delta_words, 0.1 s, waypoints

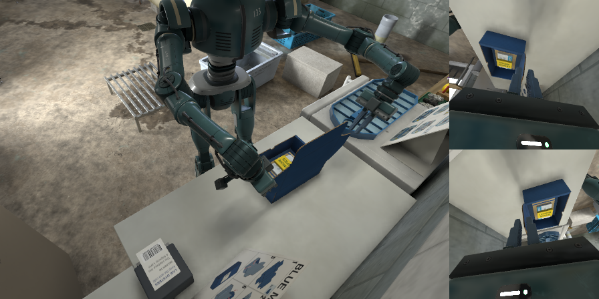R 138 593 380, 42 87 27, -53 -1 85, 12. L 473 588 602, -41 87 -27, 56 1 -83, 12. Base. Camera 802, 3 77 64, 100 -4 0

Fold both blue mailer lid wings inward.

R right 0 tipaway 0 L right 0 tipaway 0 B500500500
